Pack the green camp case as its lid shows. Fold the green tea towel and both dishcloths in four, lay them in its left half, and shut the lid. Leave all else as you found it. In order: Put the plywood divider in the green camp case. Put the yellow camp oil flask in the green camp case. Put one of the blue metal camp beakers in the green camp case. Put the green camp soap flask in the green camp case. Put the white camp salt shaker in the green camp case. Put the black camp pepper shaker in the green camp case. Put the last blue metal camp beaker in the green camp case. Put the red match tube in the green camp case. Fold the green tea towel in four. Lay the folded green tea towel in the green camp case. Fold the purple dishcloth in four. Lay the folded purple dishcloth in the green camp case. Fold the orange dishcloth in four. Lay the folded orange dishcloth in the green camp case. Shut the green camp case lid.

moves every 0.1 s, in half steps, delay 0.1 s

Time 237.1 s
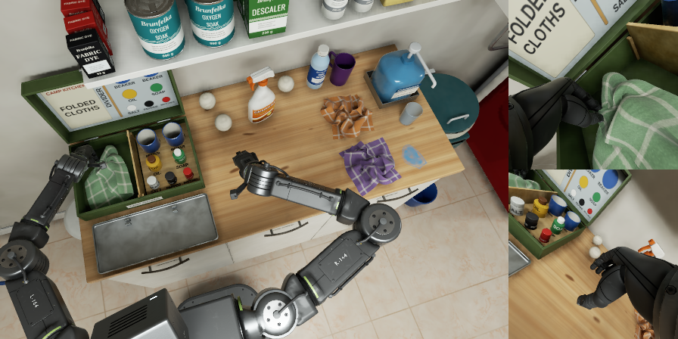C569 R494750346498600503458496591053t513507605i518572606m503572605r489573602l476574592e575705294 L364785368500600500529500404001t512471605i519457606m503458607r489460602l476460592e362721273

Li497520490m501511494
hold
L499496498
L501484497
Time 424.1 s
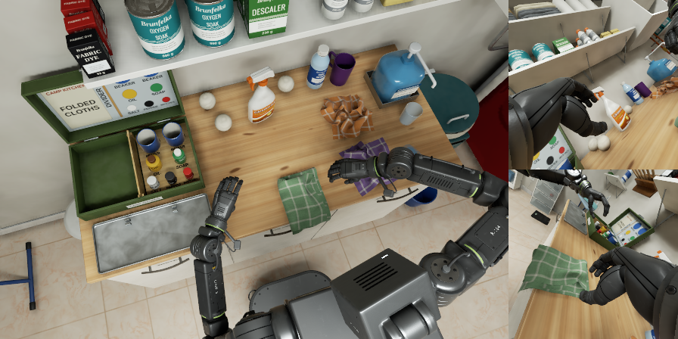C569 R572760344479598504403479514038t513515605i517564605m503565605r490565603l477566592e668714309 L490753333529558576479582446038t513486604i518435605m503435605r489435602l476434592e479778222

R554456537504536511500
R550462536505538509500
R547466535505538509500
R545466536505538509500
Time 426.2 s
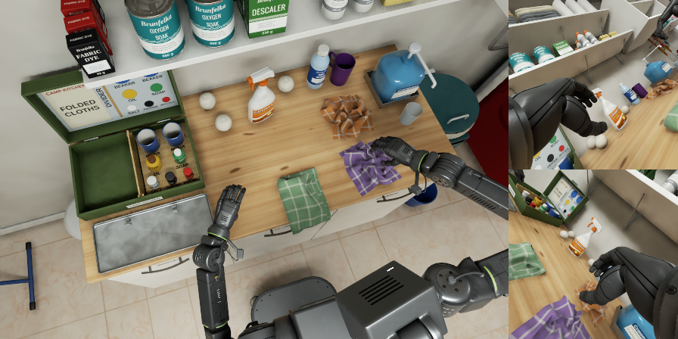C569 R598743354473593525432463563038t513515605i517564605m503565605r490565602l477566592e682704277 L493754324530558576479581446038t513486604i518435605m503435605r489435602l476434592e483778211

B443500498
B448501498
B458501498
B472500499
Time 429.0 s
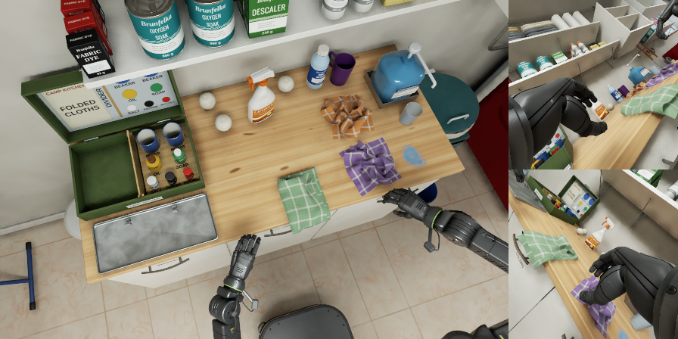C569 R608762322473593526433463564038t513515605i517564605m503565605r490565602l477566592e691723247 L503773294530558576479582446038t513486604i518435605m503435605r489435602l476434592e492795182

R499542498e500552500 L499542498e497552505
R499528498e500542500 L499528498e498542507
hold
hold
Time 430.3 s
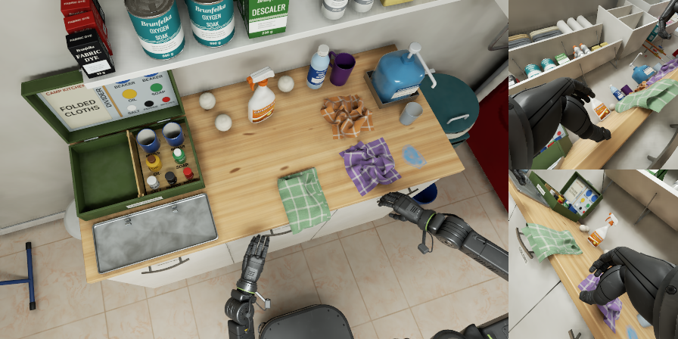C569 R609770322473593526433463564038t513515605i517564605m503564605r490565602l477566592e691732247 L512783295525548584485587454066t512500604i518421605m503421605r489421602l477422590e503808179

L587532503529476493500m500499500e415482509
L581538503525474492500e425488535
L584534506527476493500e481504551
L590530512528478495500e530518560
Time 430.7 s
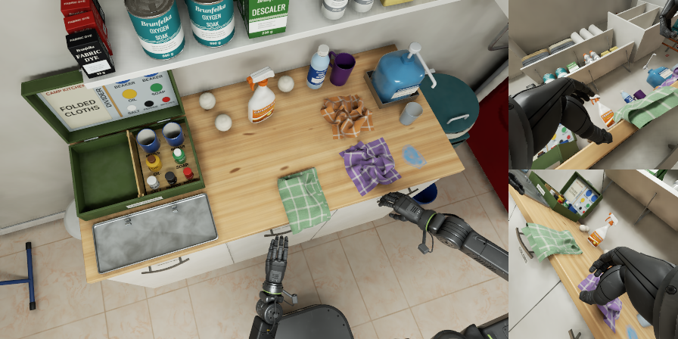C569 R608770322473593526433463564038t513515605i517564605m503565605r490565602l477566592e691732247 L528788296513532594495595469071t512502604i518419605m503419605r489419602l477420590e495806179

L595528521529480499500e560522567
L595528528525482500500e567520575
L586526531523484501500
L575524528519484500500
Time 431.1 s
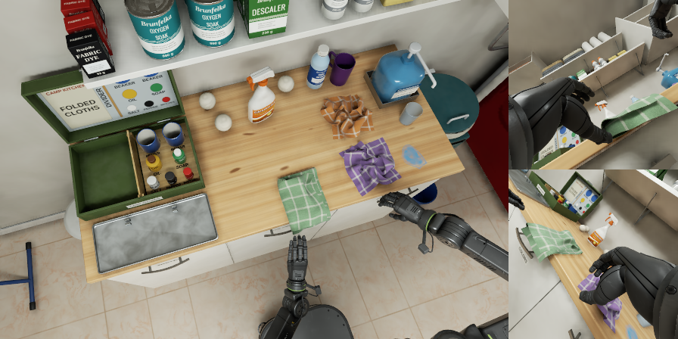C569 R609770322473593526433463564038t513515605i517564605m503565605r490565602l477566592e691732247 L543793300500515599499599485071t512502604i518419605m503419605r489419602l477420590e502809190

L558518523515488499500
R497498497 L545512515510492499500
L525506506506496500500
hold
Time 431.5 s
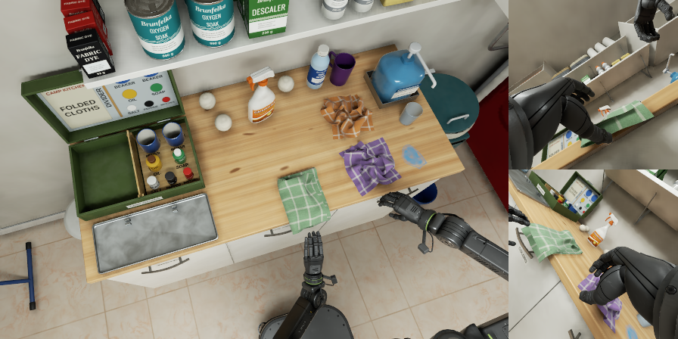C569 R609770322473593526433463564038t513515605i517564605m503565605r490565602l477566592e691732247 L555797305492505600500600495071t513502604i518419605m503419605r489419602l477420590e513810200

hold
hold
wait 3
L497498499
L495498497
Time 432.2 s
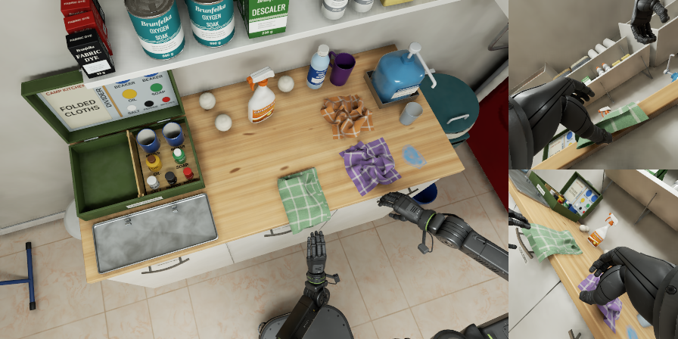C569 R608770322473593526433463564038t513515605i517564605m503565605r490565602l477566592e691732247 L556797305491504600500600496071t513502604i518419605m503419605r489419602l477420590e514810202

hold
hold
hold
hold
L497500509
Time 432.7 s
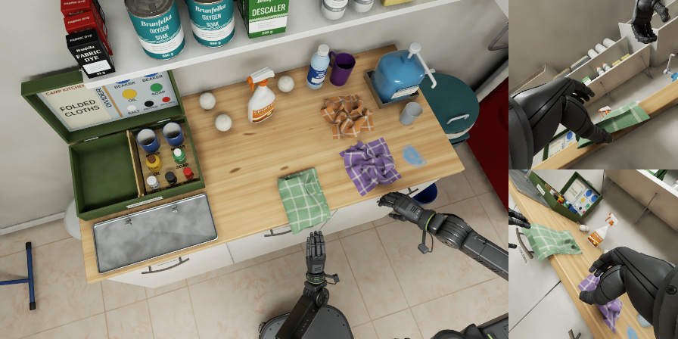C569 R608770322473593526433463564038t513515605i517564605m503565605r490565602l477566592e691732247 L556797305491504600500600496071t513502604i518419605m503419605r489419602l477420590e514810201

L494500521
L490502535
L487502544
L487502549
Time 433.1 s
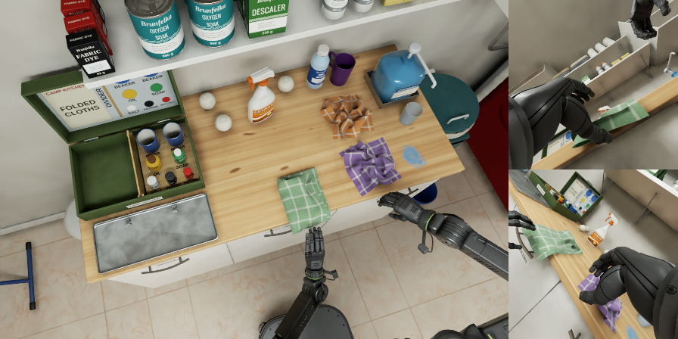C569 R608770322473593526433463564038t513515605i517564605m503565605r490565602l477566592e691732247 L555797310491503600500600497071t513502604i518419605m503419605r489419602l477420590e514810204

L487500549
L488496542
L489490531
L495484516e508498510
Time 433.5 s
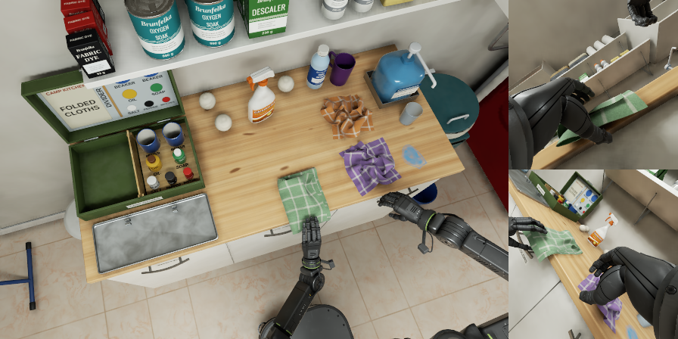C569 R608770322473593526433463564038t513515605i517564605m503565605r490565603l477566592e691732247 L553797318491503600500600497071t513502604i518419605m503419605r489419602l477420590e514808212

L497482503
L500480494
L501480489
L503480489
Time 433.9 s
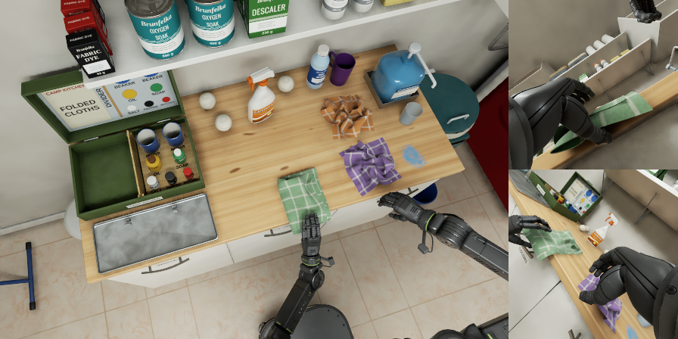C569 R608770322473593526433463564038t513515605i517564605m503565605r490565602l477566592e691732247 L552794319491504600500600496071t513502604i518419605m503419605r489419602l477420590e514808213

L503480489
L503480489
L500480487
L501478489
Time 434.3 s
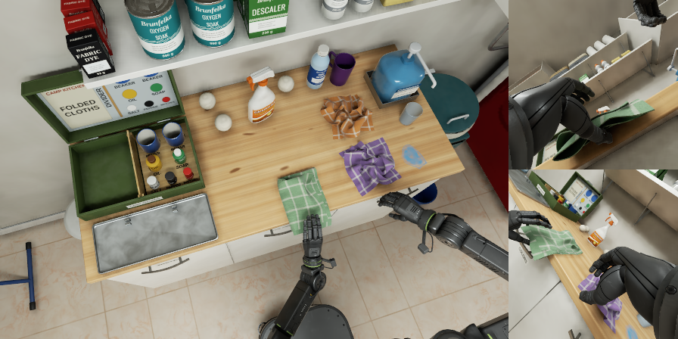C569 R608770322473593526433463564038t513515605i517564605m503565605r490565602l477566592e691732247 L553791318491504600500600496071t513502604i518419605m503419605r489419602l477420590e515808211

L499478492
L497480499
L496486508
L496490512
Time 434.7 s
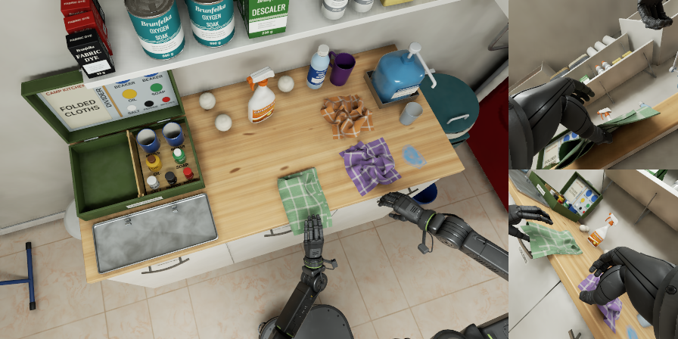C569 R608770322473593526433463564038t513515605i517564605m503565605r490565602l477566592e691732247 L553788317491504600500600496071t513502604i518419605m503419605r489419602l477420590e515809210

L496492512
L495494510
L496496506
L497498503
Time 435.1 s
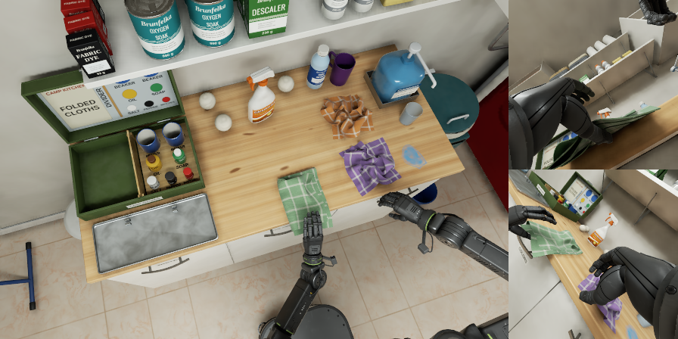C569 R608770322473593526433463564038t513515605i517564605m503565605r490565602l477566592e691732247 L552787319491504600500600496071t512502604i518419605m503419605r489419602l477420590e515808212

hold
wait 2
Lt500497500i500504500m500503500r500503500l499503501
Lt500494500i500506500m500505500r500505500l499505502
Li500506500m500505500r500505500l500506502
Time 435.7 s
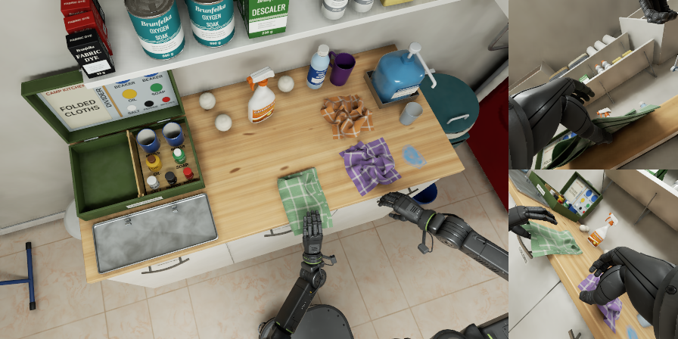C569 R608770322473593526433463564038t513515605i517564605m503565605r490565602l477566592e691732247 L552787320491504600500600496070t513502604i518420605m503420605r489420602l477421590e515808212

Lt500495500i500507500m500505500r500505500l500505500
Lt500495500i500507500m500505500r500505500l500503500
Lt500495500i500506500m500505500r500505500l499500499
Lt500495500i500506500m500505500r500505500l499498498
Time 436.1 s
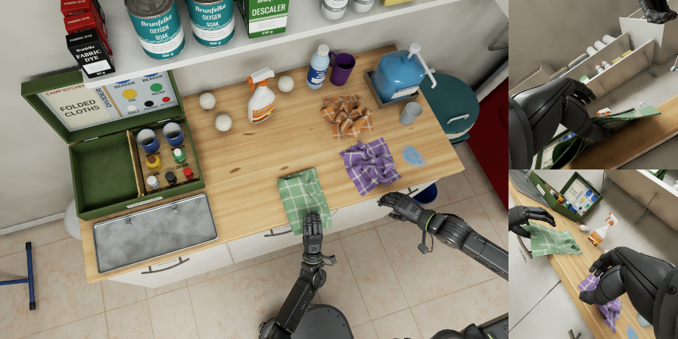C569 R608770322473593526433463564038t513515605i517564605m503565605r490565602l477566592e691732247 L552787320491504600500600496055t513495604i518429605m503426605r489427602l478431593e515808212

Lt500495500i500505500m500505500r500505500
Lt500495500i500505500m500505500r500505500
Lt500495500i500505500m500505500r500505500l500503499
Lt500496500i500504500m500505500r500505500l500506500
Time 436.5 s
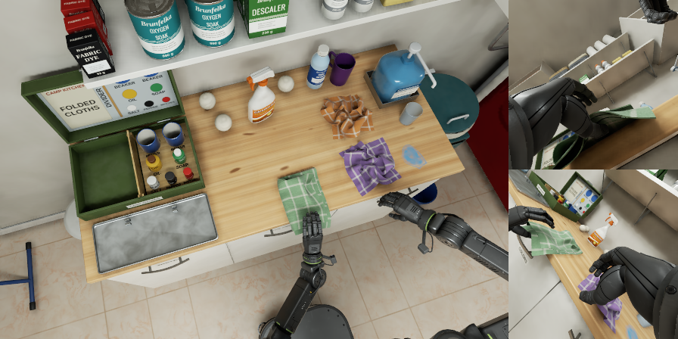C569 R608770322473593526433463564038t513515605i517564605m503565605r490565602l477566592e691732247 L552787320491504600500600496043t513490604i518435605m503433605r489433602l477430592e515808212

Lt500496500i500504500m500505500r500505500l500506500
Lt500496500i500504500m500505500r500505500l500506500
Lt500496500i500504500m500505500r500505500l500506500
Lt500496500i500504500m500505500r500505500l500506500
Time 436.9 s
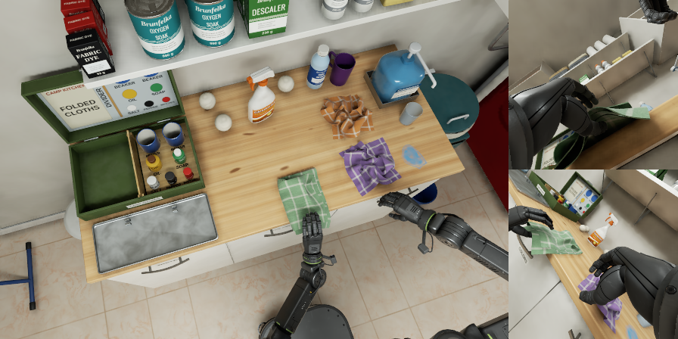C569 R608770322473593526433463564038t513515605i517564605m503565605r490565603l477566592e691732247 L552787320491504600500600496033t513485604i518441605m503439605r489439602l477437591e515808212

Lt500495500i500504500m500505500r500505500l500505500
Lt500495500i500504500m500505500r500505500l500505500
Lt500495500i500504500m500505500r500505500l500505500
Lt500495500i500504500m500505500r500505500l500505500
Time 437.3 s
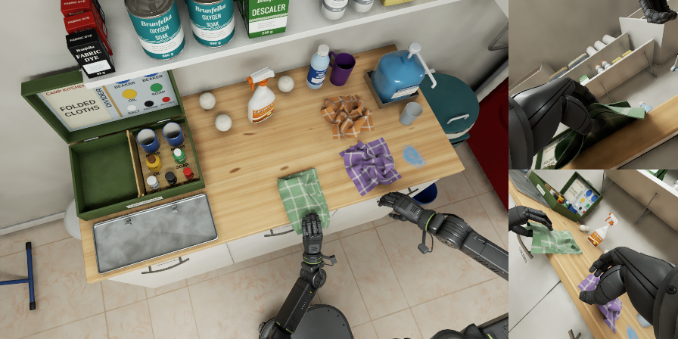C569 R608770322473593526433463564038t513515605i517564605m503565605r490565603l477566592e691732247 L552787320491504600500600496023t513480605i518446605m503445605r489445602l477443591e515808212

Lt500495500i500504500m500505500r500505500l500505500
Lt500495500i500504500m500505500r500505500l500504500
Lt500495500i500504500m500505500r500505500l500505500
Lt500494500i500504500m500505500r500505500l500505500
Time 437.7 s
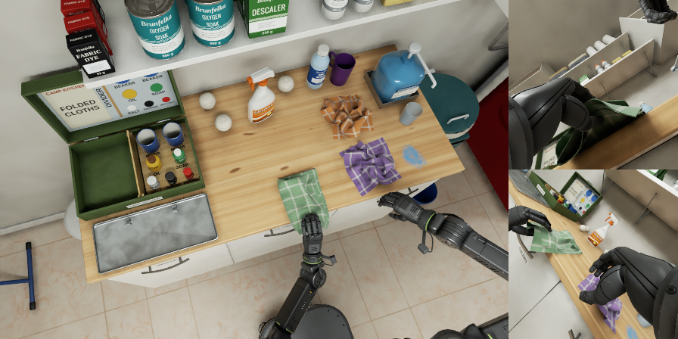C569 R608770322473593526433463564038t513515605i517564605m503565605r490565602l477566592e691732247 L552787320491504600500600496012t513475605i518450605m503451605r489451602l477450591e515808212

Lt500494500i500505500m500505500r500505500l500505500
Lt500494500i500505500m500505500r500505500l501505500
Lt500493500i500505500m500506500r500506500l501505500
Lt500491499i500506498m500506499l500505500
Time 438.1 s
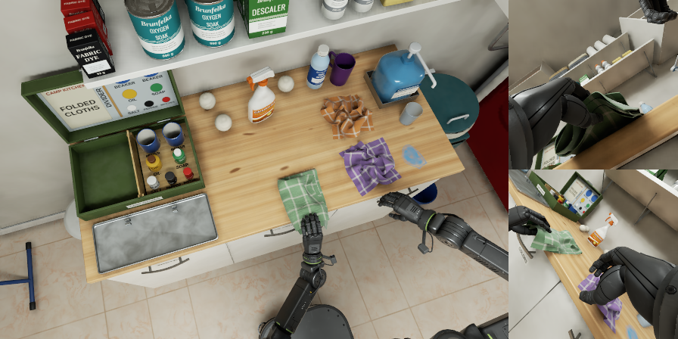C569 R608770322473593526433463564038t513515605i517564605m503565605r490565602l477566592e691732247 L552787320491504600500600496004t513471606i518454606m503456606r489457602l476456592e515808212

Lt500493498m500504498l500503500
Lt501481494i499510497m501506497
Lt503470487i498515494m501509495
Lt504462482i497519492m501511494
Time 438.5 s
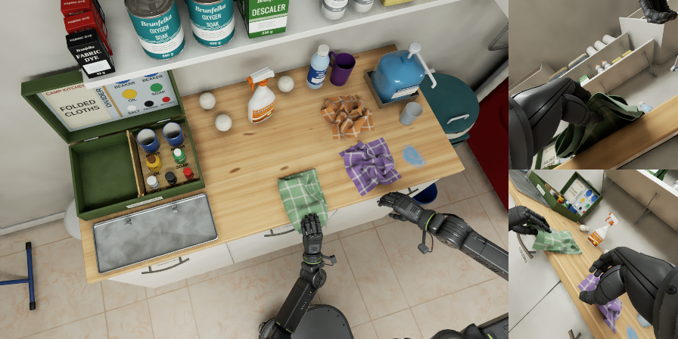C569 R608770322473593526433463564038t513515605i517564605m503565605r490565602l477566592e691732247 L552787320491504600500600496003t513472606i519455606m503458607r489461603l477460592e515808212

L499502498i498519491
Lt505463482
L499504498
L499504496
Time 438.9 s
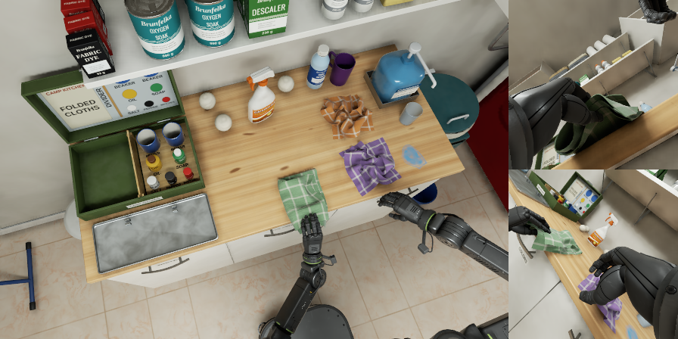C569 R608770322473593526433463564038t513515605i517564605m503565605r490565602l477566592e691732247 L552787320491504600500600496001t513470606i519457606m504458607r489460603l477460592e515808212

L497504497i497518491
L497504499
L497504499
L499504498
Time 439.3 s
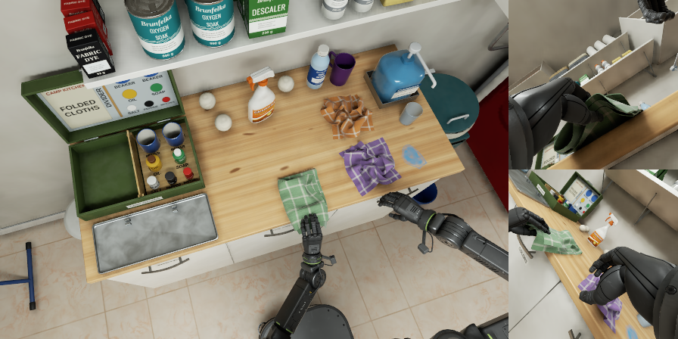C569 R608770322473593526433463564038t513515605i517564605m503565605r490565602l477566592e691732247 L552788320491504600500600496001t513470606i518456606m504457607r489460603l477460592e514808212

L499504498i498519491
L499504498
L499504498
L499504496
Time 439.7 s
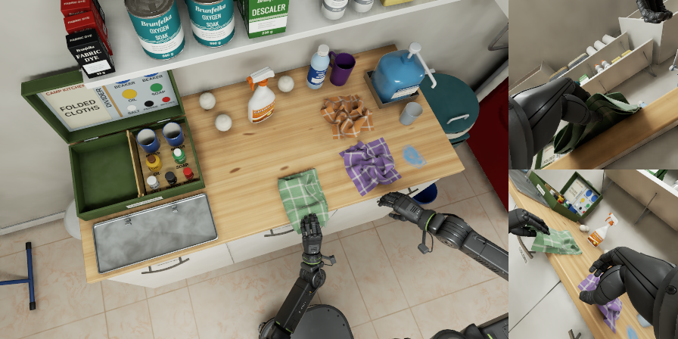C569 R608770322473593526433463564038t513515605i517564605m503565605r490565602l477566592e691732247 L552789320491504600500600496001t513470606i518456606m504457607r489460603l477460592e514808213

L497504497
L497504499
L497504499
L499504498
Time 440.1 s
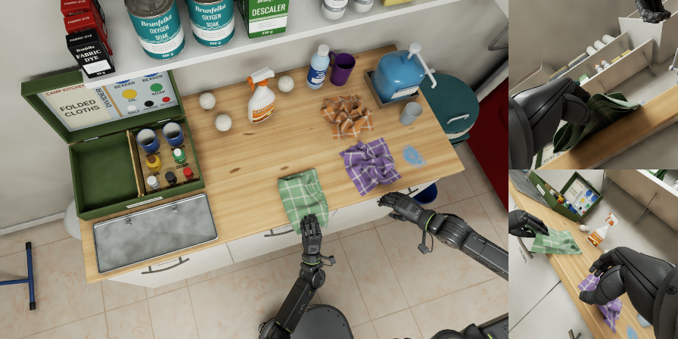C569 R608770322473593526433463564038t513515605i517564605m503564605r490565602l477566592e691732247 L552790320491504600500600496001t513470606i518456606m504457607r489460603l477460592e514808213

L499504498
L499504498
L499504498
L499504498
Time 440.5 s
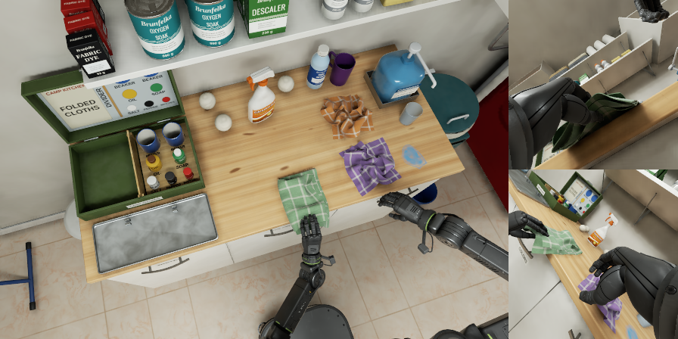C569 R608770322473593526433463564038t513515605i517564605m503565605r490565602l477566592e691732247 L552791320491504600500600496001t513470606i518456606m504457607r489460603l477460592e514808213

L499504498
L499504496
L499504496
L497504499
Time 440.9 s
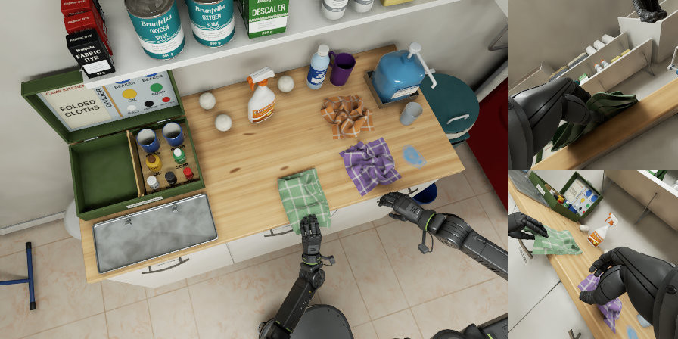C569 R608770322473593526433463564038t513515605i517564605m503565605r490565602l477566592e691732247 L552792320491504600500600496001t513470606i518456606m504457607r489460603l477460592e514808213

L497502499
hold
hold
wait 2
Le494496508
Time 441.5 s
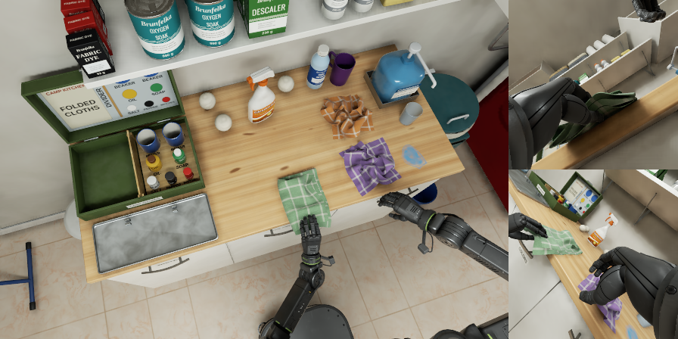C569 R608770322473593526433463564038t513515605i517564605m503564605r490565602l477566592e691732247 L552792320491504600500600496001t513470606i518456606m504457607r489460603l477460592e514808213

L499498498502500499500e469490527
Le446480547
Le432470562
Le435460570
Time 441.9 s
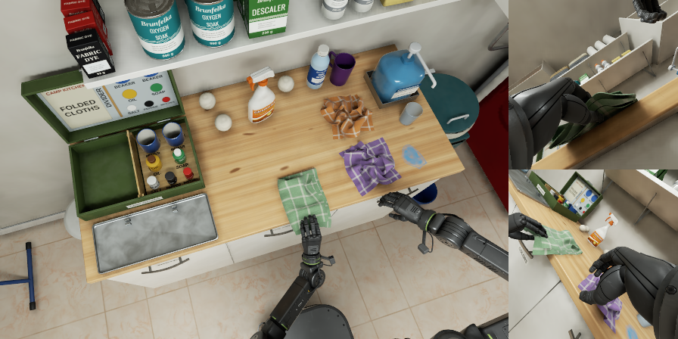C569 R608770322473593526433463564038t513515605i517564605m503565605r490565602l477566592e691732247 L552792320491503600500600497001t513470606i518456606m504457607r489460603l477460592e509806217

Le440454574
Le447448576
Le458442577
L498492501493500498500e468454557
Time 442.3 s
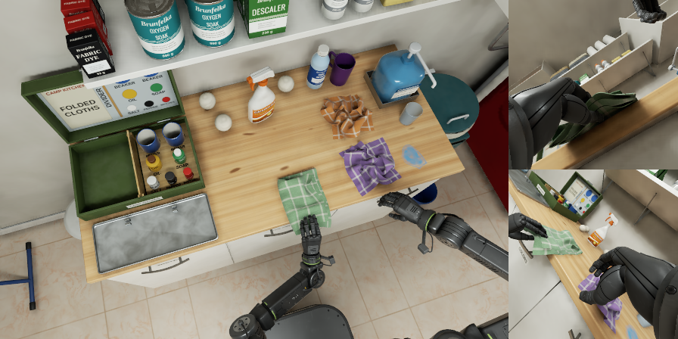C569 R608770322473593526433463564038t513515605i517564605m503564605r490565602l477566592e691732247 L552792320491503600501600497001t513470606i518456606m504457607r489460603l477460592e498799229

L497480503486500496500
L496464506476498491500
L495450510469498489500
L492442515462498487500
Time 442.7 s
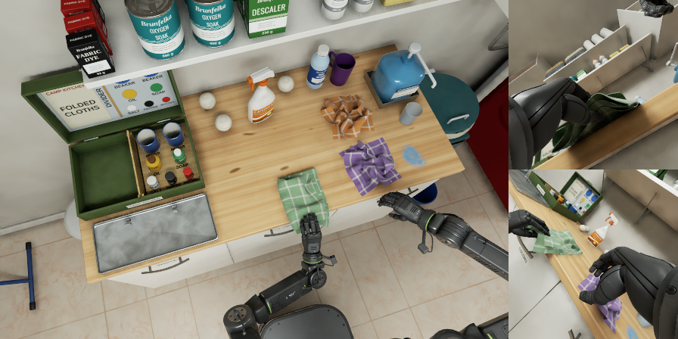C569 R608770322473593526433463564038t513515605i517564605m503565605r490565602l477566592e691732247 L552789321491513599504599488001t513470606i518456606m504457607r489460603l477460592e493793236

L492438520460500488500
L491436524460500488500
L488436527462500487500e496476527
L488436529462500487500e499470534
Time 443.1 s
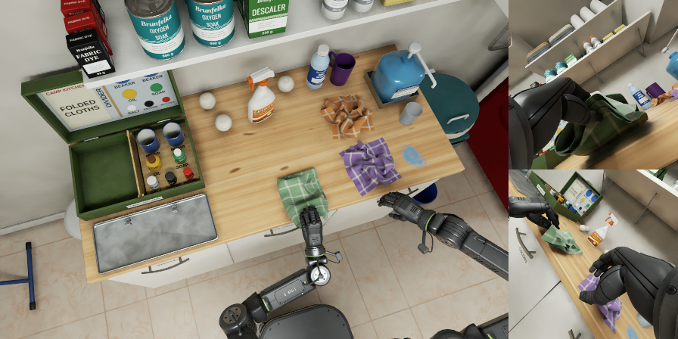C569 R608770322473593526433463564038t513515605i517564605m503565605r490565602l477566592e691732247 L550779325492537593511593464001t513470606i518456606m504457607r489460603l477460592e491791237

L487436532462502487500e501464542
L487436532460502488500e507460546
L484436535460500488500e508454550
L483436533460500488500
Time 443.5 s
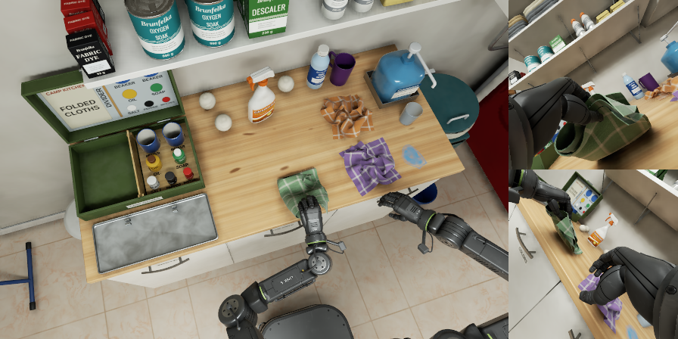C569 R608770322473593526433463564038t513515605i517564605m503565605r490565603l477566592e691732247 L548769331496558581518581444001t513470606i518456606m504457607r489460603l477460592e491785244

L482436533463502489500
L478434535465504488500
L476434535465506490500
L475434533465508490500e478402549
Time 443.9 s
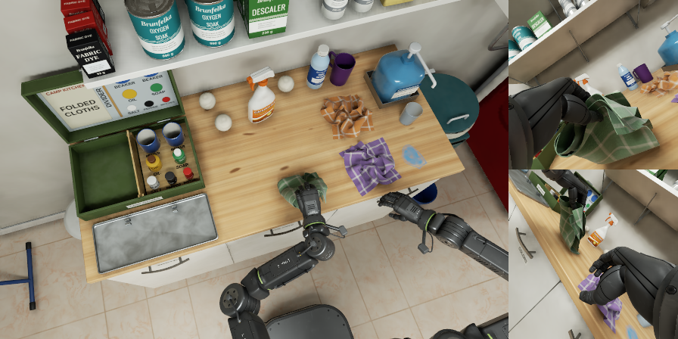C569 R608770322473593526433463564038t513515605i517564605m503565605r490565603l477566592e691732247 L545758337502575566522564427001t513470606i518456606m504457607r489460603l477460592e492776252

L473434532465508490500e448358547
L460438526468508492500e437352533
L448444515470506491500e444376514
L441456498475506494500e446412495
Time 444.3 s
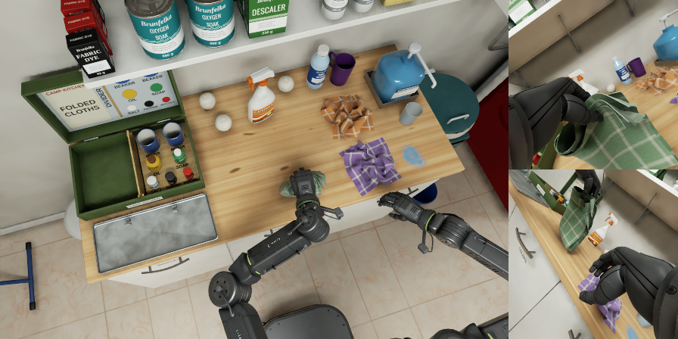C569 R608770323473593526433463564038t513515605i517564605m503565605r490565603l477566592e691732247 L540748343509587549521547414001t513470606i518456606m504457607r489460603l477460592e486756260

L436466483482506495500e439428480
L432478474486506496500e430438466
L431486468489506497500e427444457
L430488466491506497500e429444452
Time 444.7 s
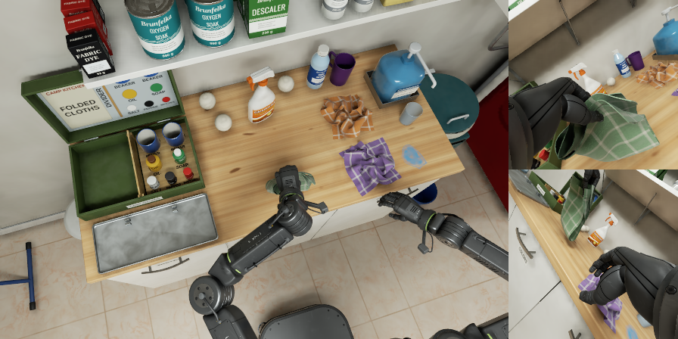C569 R608770322473593526433463564038t513515605i517564605m503565605r490565602l477566592e691732247 L530743340513591539519536409001t513470606i518456606m504457607r489460603l477460592e475742257

L429490464491506499500e435454450
L429490464489506499500e444470451
Re499498503 L432490466489506497500e453484454
L437490468491506497500
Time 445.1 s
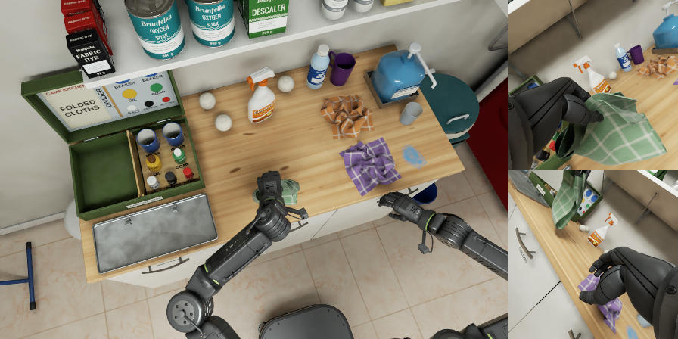C569 R608770322473593526433463564038t513515605i517564605m503565605r490565602l477566592e691732247 L517741334515593533516531406001t513470606i518456606m504458607r489460603l477460592e464733248

L442492471491506499500
L452492476494504500500
L462494481494504500500
L477496487
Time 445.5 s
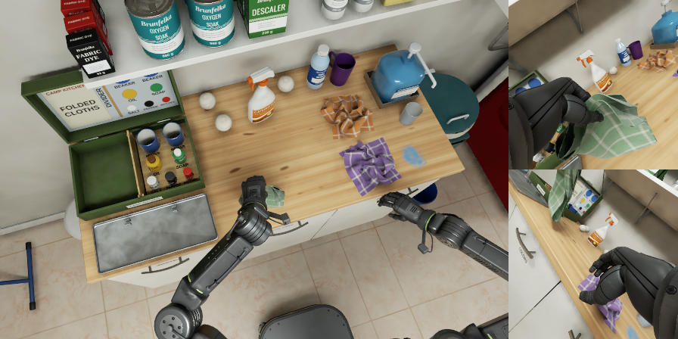C569 R608770322473593526433463564038t513515605i517564605m503565605r490565603l477566592e691732247 L508740329517594528513526404001t513470606i518456606m504458607r489460603l477460592e457732241

hold
L496498495
hold
hold
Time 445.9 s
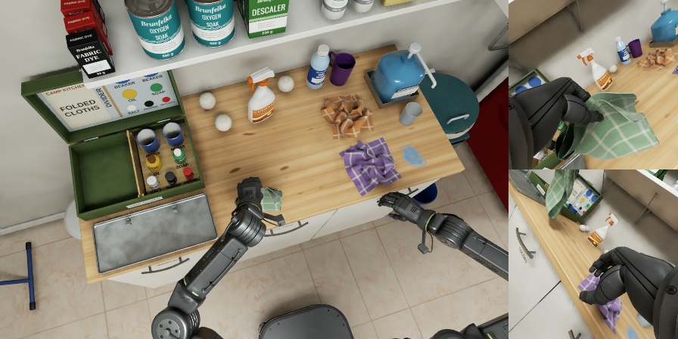C569 R608770322473593526433463564038t513515605i517564605m503565605r490565602l477566592e691732247 L506740328517595526512525404001t513470606i518456606m504458607r489460603l477460592e456732240

hold
hold
hold
hold
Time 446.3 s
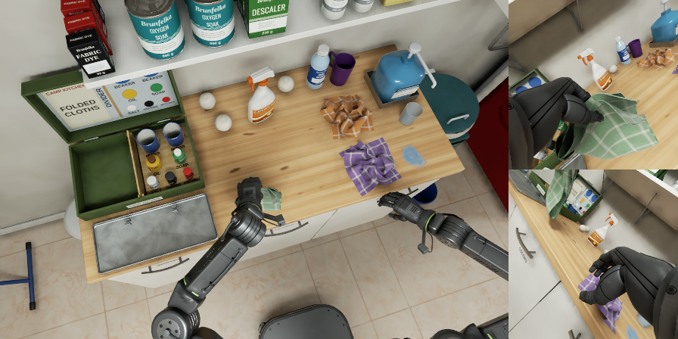C569 R608770322473593526433463564038t513515605i517564605m503565605r490565602l477566592e691732247 L506740328517595526512525404001t513470606i518456606m504458607r489460603l477460592e456732240

hold
hold
hold
R499496498 L499494498
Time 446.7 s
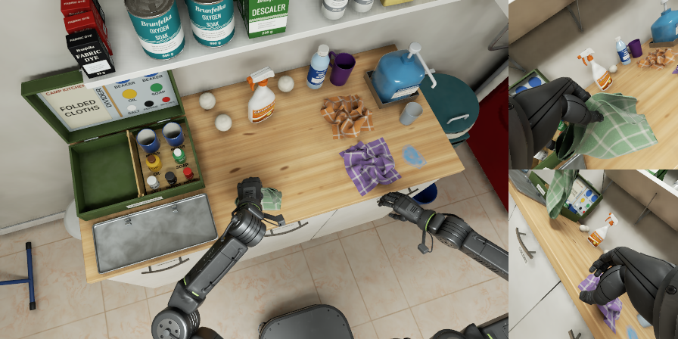C569 R608770322473593526433463564038t513515605i517564605m503565605r490565602l477566592e691732247 L506740328517595526512525404001t513470606i518456606m504458607r489460603l477460592e456732240

R499484498e499488503 L499484498e500484500
R499466498e499470503 L499466498e500466500
R499448496e499454503 L499450496e500450500
R499436496e501448502 L499438496e503444501
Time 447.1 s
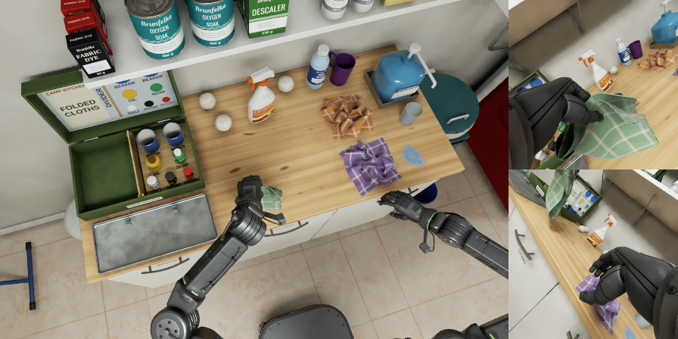C569 R608767323473593526433463564038t513515605i517564605m503564605r490565602l477566592e691730247 L506736328517595527512525404001t513470606i518456606m504458607r489460603l477460592e456730240

R499438496e499448503 L499438496e503446503
R499442498e499450503 L499442496e503448503
R499448498e499452503 L499448498e501450502
R499452498e499452503 L499452498e500452500
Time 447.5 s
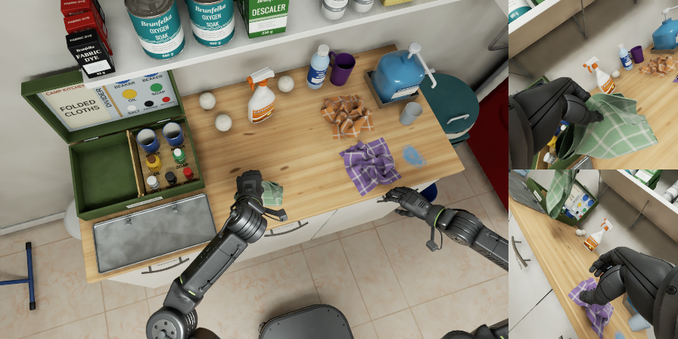C569 R608756322473593526433463564038t513515605i517564605m503564605r490565602l477566592e691721247 L506726328517595526512525404001t513470606i518456606m504458607r489460603l477460592e456720240

R499462496e499452503 L499460496e499456498
R499478496e499466503 L499476496e499472498
hold
hold
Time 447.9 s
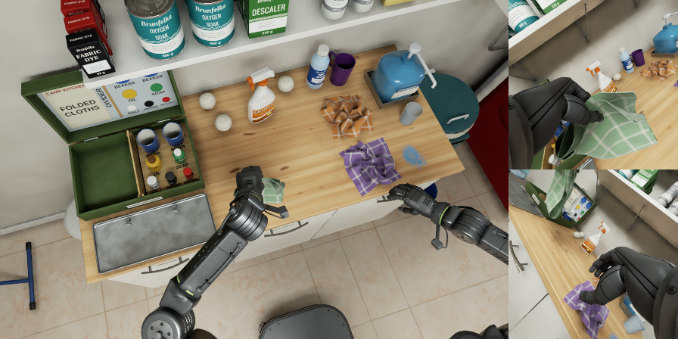C569 R608751322473593526433463564038t513515605i517564605m503565605r490565602l477566592e691712247 L506720328517595526512525404001t513470606i518456606m504458607r489460603l477460592e456712239

R499498498
hold
hold
hold
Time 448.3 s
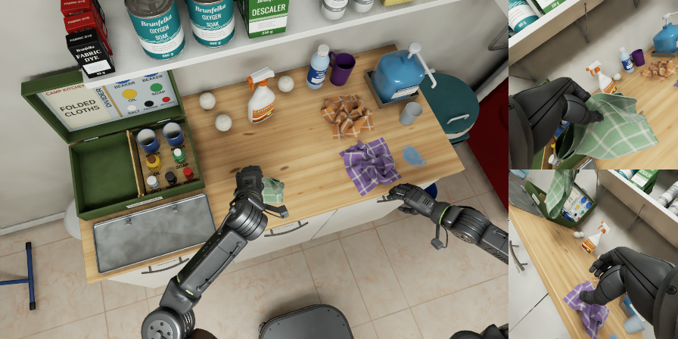C569 R608751322473593526433463564038t513515605i517564605m503565605r490565602l477566592e691712247 L506720328517595526512525404001t513470606i518456606m504458607r489460603l477460592e456712239

B501502500
B504507500
B509515500
B514524501
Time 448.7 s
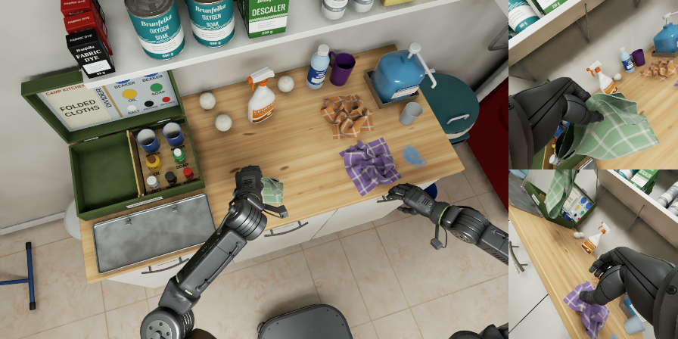C569 R607751323472593526433462564038t513515605i517564605m503564605r490565602l477566592e690712247 L505720328517595527512525404001t513470606i518456606m504458607r489460603l477460592e454712240

B518532501
B522538501
B526544501
B529550501
